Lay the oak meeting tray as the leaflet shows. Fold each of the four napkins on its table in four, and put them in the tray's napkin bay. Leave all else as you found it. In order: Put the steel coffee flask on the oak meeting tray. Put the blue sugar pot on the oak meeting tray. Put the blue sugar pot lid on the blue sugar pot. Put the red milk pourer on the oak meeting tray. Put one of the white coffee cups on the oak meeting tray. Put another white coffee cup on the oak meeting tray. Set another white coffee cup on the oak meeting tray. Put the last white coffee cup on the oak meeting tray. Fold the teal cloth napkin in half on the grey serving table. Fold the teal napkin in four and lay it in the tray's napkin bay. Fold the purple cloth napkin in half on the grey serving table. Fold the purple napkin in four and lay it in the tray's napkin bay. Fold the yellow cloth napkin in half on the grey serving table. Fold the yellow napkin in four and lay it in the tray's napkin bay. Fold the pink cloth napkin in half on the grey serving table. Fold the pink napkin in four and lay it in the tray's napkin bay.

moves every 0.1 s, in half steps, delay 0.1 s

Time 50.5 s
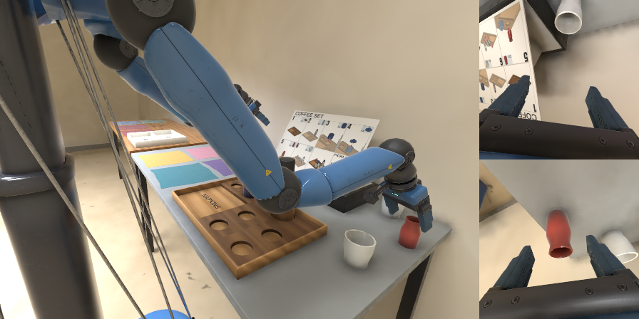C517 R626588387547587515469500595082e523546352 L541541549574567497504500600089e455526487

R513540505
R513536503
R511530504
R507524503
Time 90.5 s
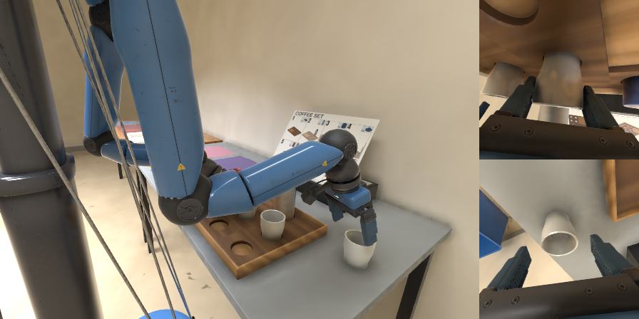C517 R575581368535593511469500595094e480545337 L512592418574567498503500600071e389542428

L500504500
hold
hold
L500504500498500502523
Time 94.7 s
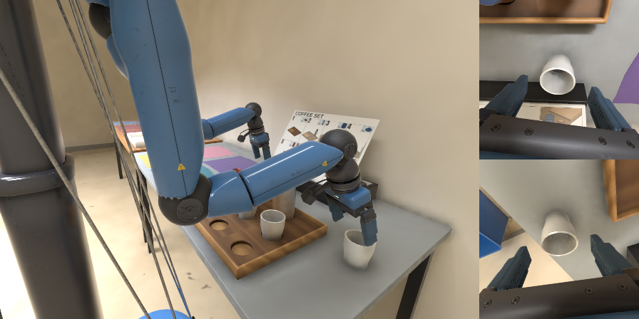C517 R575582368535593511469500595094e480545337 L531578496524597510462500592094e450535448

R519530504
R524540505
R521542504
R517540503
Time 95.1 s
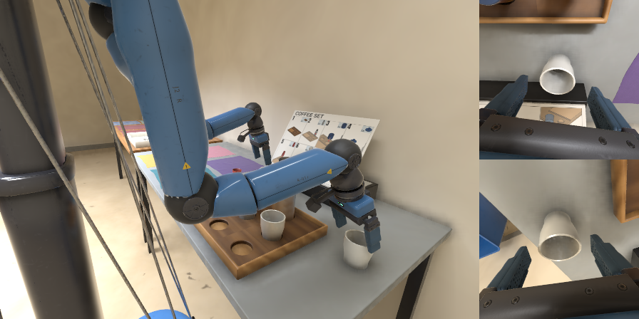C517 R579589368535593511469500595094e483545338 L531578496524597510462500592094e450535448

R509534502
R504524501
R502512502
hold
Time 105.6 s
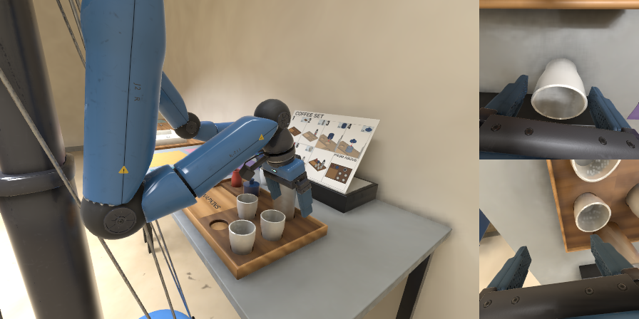C517 R536568373529594518445500584094e456544325 L538596498524597510461500592088e456531451

hold
L500500500500500500494
hold
L500498500500500500494
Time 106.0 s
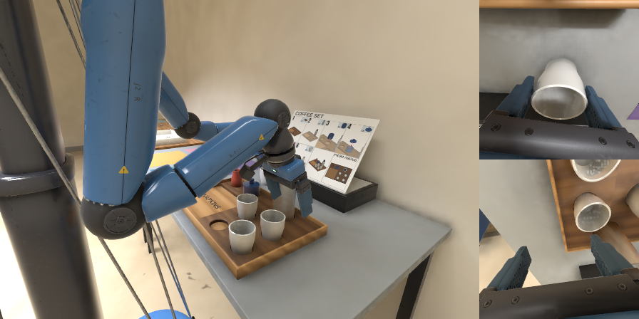C517 R536568373529594518445500584094e456544325 L538596498524597510461500592076e456531451

hold
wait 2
L500498500500500500494
L500496500
L500488500
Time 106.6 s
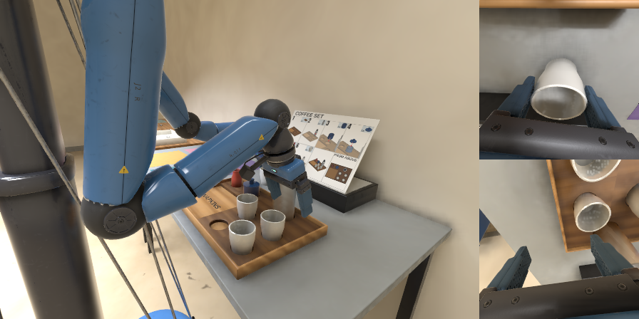C517 R536568373529594518445500584094e456544325 L538596498524597510461500592074e456531451

L500476500
L500458500
L500442500
L500428500
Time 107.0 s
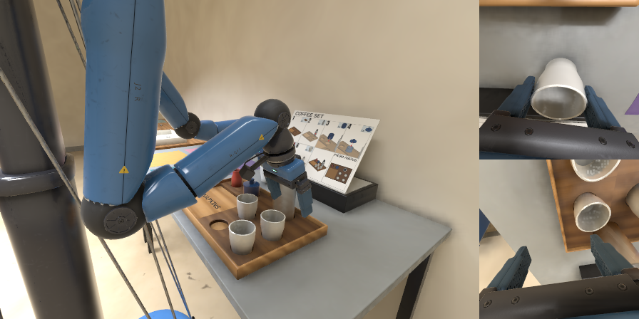C517 R536568373529594518445500584094e456544325 L538589498524597510461500592074e456531451

L498418498
L495414495
L488418490500502500500
L470432476500506500500
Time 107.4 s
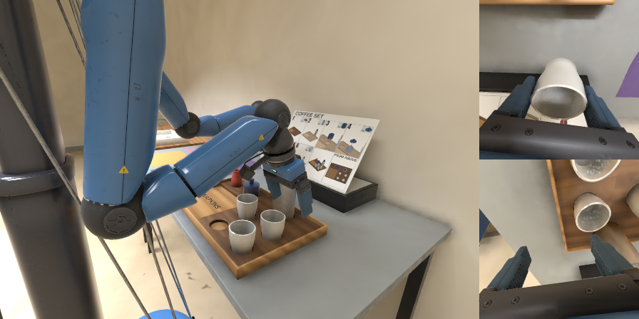C517 R536568373529594518445500584094e456544325 L537574498524597510461500592074e456531451

L450450459500510500500
L435474446500512500500
L426492440500512500500
L423500437500514502500
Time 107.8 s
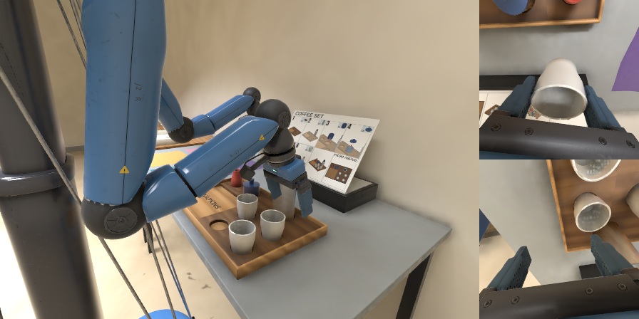C517 R536568373529594518445500584094e456544325 L528562490525596509467500594074e449536447

L423502437498514502500
L423504437498514500500
L425504434500514500500
L430506429500516500500
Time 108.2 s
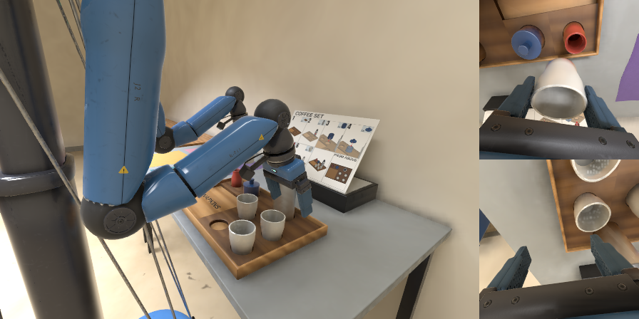C517 R536568373529594518445500584094e456544325 L509563474526596506478500598074e430544435

L435510424498516500500
L442516418498516502500
L451518414500518502500
L462522410500518500500
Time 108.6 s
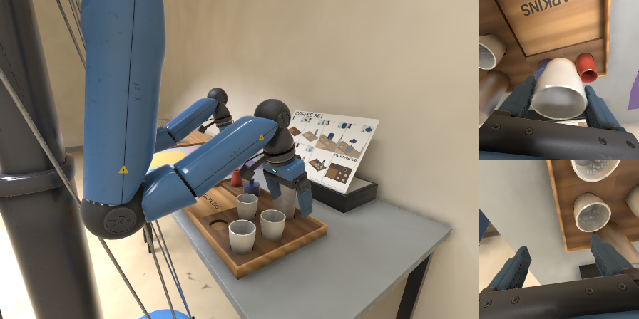C517 R536568373529594518445500584094e456544325 L495565457525597503490500600074e414546425

L468524409498518498500
L470524408498518500500
L472524408500518500500
L476526407500518500500
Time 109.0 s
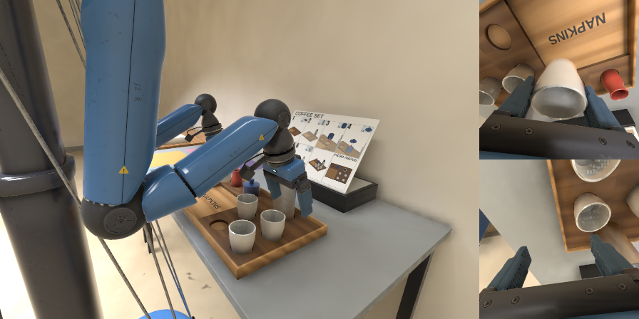C517 R536568373529594518445500584094e456544325 L488570437526597500504499600074e399544423

L480528406498516500500
L492530408498514500500
L505530411498514500500
L516530421498510500500
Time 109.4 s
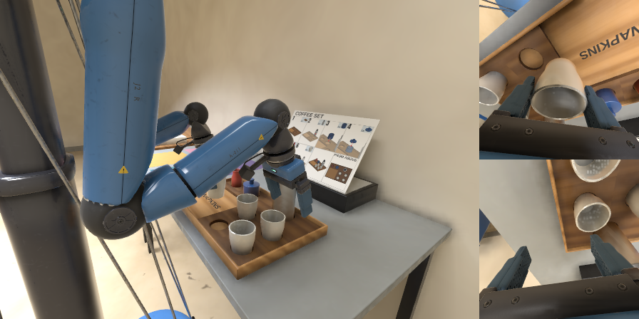C517 R536568373529594518445500584094e456544325 L484576419525597497515499599074e394543427

L520528432498508498500
L519530453
L513532475
L508530488
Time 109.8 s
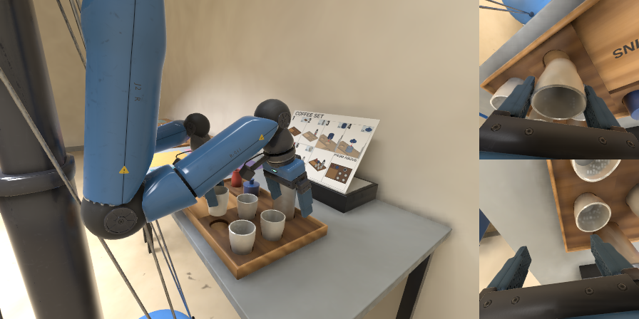C517 R536568373529594518445500584094e456544325 L488583405525597495521500598074e398544430

L503524493
L500512498
L500502500
hold
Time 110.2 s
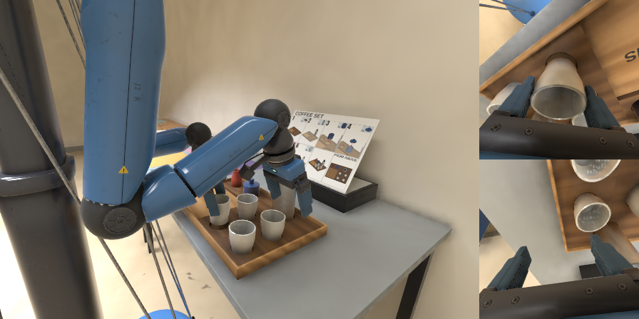C517 R536568373529594518445500584094e456544325 L489588403526596494521500598074e398544430

hold
L500506500
L500514500
L498514500
L500512500
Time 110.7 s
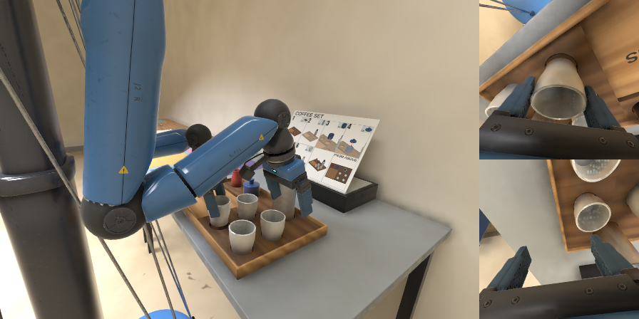C517 R536568373529594518445500584094e456544325 L489590403525597495521500598074e398544430

L500512500
L500512500
L500512500
L500510500
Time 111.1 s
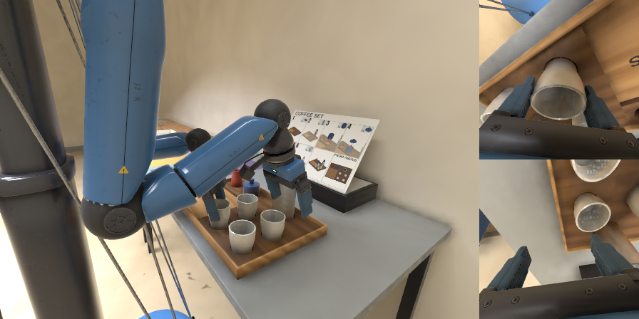C517 R536568373529594518445500584094e456544325 L489592403526597494521500598074e398544430

L498506500
hold
hold
L500500500500500500520
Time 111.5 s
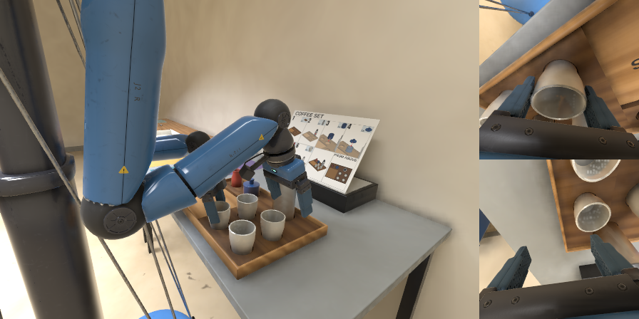C517 R536568373529594518445500584094e456543325 L488594403526596494521500598074e397544431

hold
hold
hold
hold
hold
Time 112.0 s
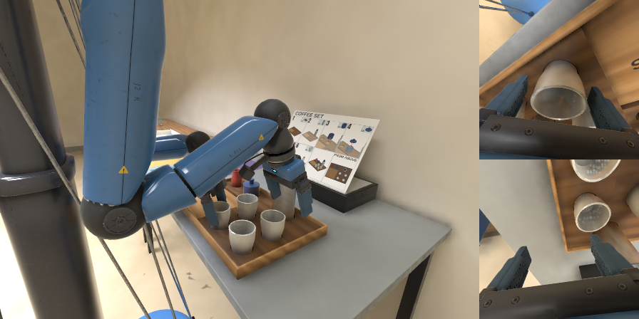C517 R536568373529594518445500584094e456544325 L488594403526597494521500598094e397544431

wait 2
R500496500 L500494500
R500482500e498482500 L500482500e502482500
R500464500e498464500 L500466500e502464500
R500454500e500456500 L500454500e502456500
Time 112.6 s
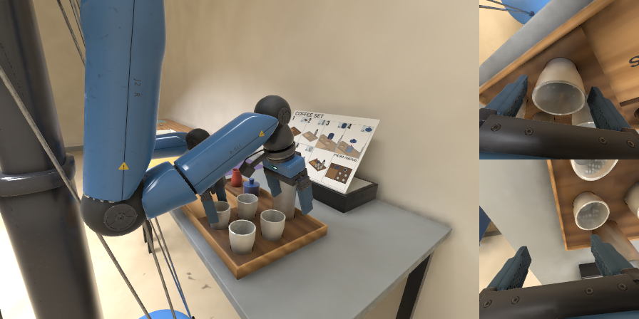C517 R536565373529594518445500584094e456542325 L489591403526597494521500598094e398543431

R500452498e502458502 L500452500e502458500
R500454500e502460502 L500454500e502460500
R500462500e498460498 L500462500e502460500
R500478500e493464497 L500478500e500466500
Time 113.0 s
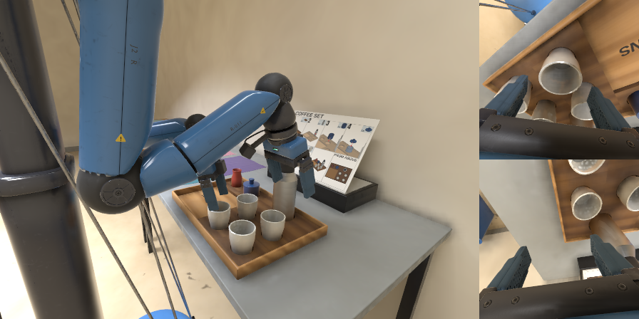C517 R536554373529594518445500584094e456533325 L489581403526596494521500598094e398533430

hold
hold
hold
hold
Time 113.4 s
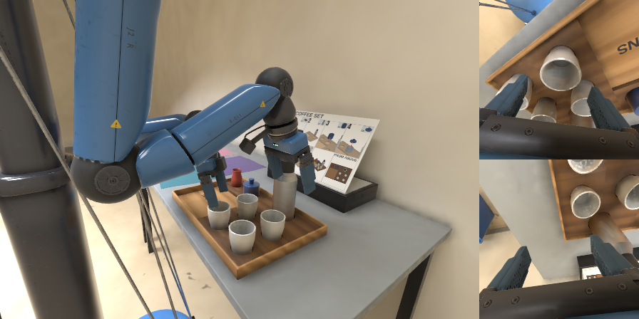C517 R536553373529594518445500584094e455528325 L489579403526597494521500598094e398529431

hold
L500492508
L500484518
L500476529500502502500
L501470543500504502494
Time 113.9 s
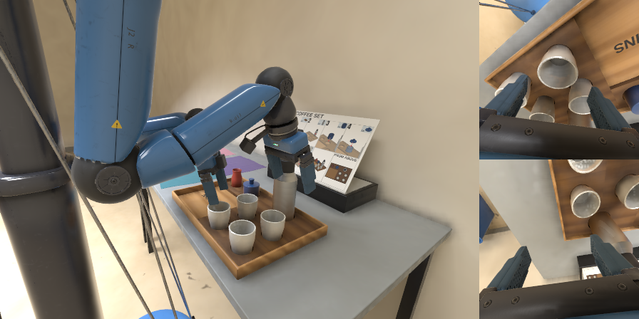C517 R536553373529594518445500584094e456528325 L489578405526596494521500598094e397529430

L503470561502508502500
L504478575505516503500
L506486587506524507500
L508492592506528509500
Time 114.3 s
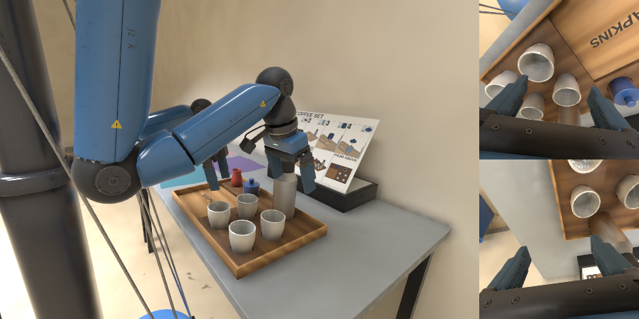C517 R536553373529594518445500584094e456528325 L489572418523597494528499596094e397529427

L508496594508530510494
L508496596508532510500
L508494596508532509494
L508494596508532509500
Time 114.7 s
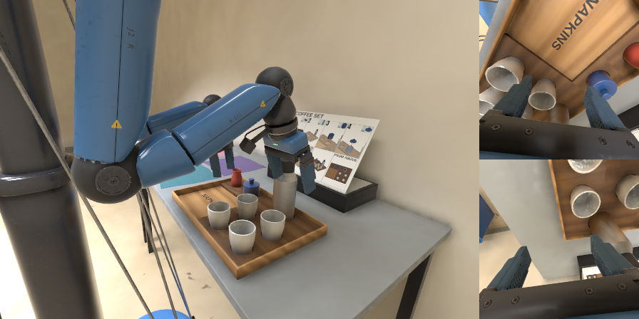C517 R536553373529594518445500584094e456528325 L491570441514599494552498585076e409530424

L508494596508532510494
L508496594508532510500
L508496592508530509494
L509494588508528509500
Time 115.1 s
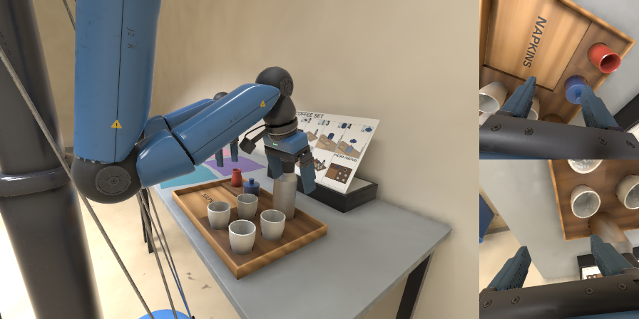C517 R536553373529594518445500584094e455528325 L492569459507600496569498572070e419530428

L508494576506524507494
L505496562505520505500
L503498542505514505494
L502498528503510503500
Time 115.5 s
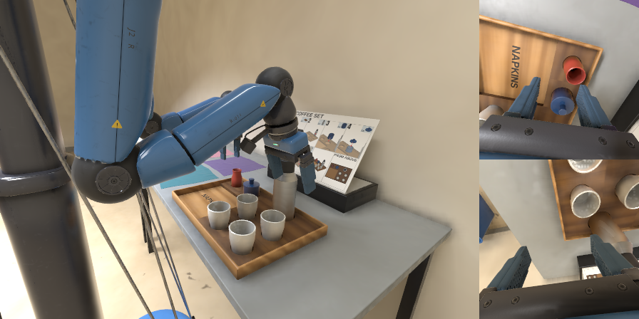C517 R536553373529594518445500584094e456528325 L494568477502600499582500558058e428529435

L501498514500504502494
hold
L500498500502500500494
hold
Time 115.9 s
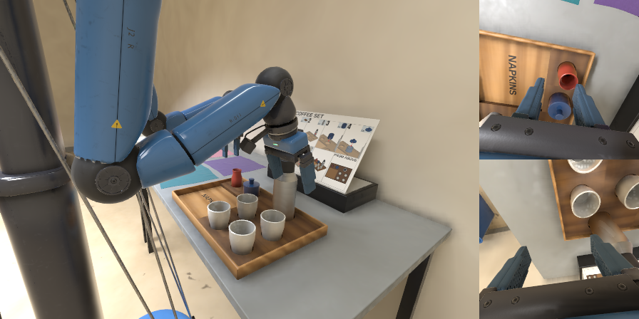C517 R536553373529594518445500584094e456528325 L494568480500600500584501555040e430528437

L500500498
B499503500
B497508500
B496514500
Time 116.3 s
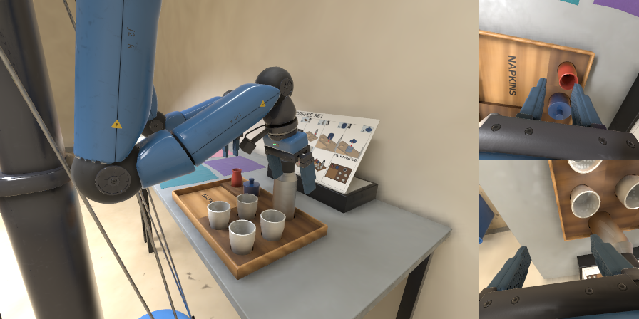C517 R536553374529594519445500584094e454528326 L494568481500600500584500554040e429528437

B495519500
B493524500
B491529500
B490534500
